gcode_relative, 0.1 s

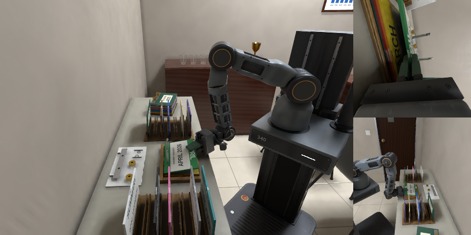R 385 -251 52, 96 -24 -15, 12 -11 99, 5. Base. Camera 908 212 569, -61 -64 -46, -72 70 -1

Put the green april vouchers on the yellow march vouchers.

G91 G1 X0.0 Y0.0 Z0.0 A0.2 B0.1 C0.0 S0.0
